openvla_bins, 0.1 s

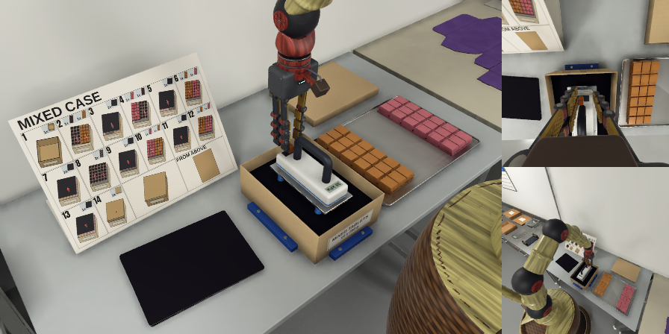R 85 -69 979, 2 73 69, 80 -42 43, 32. Base. Camera 778, -1 -72 -69

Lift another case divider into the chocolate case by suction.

128 128 128 128 128 128 63 128 128 128
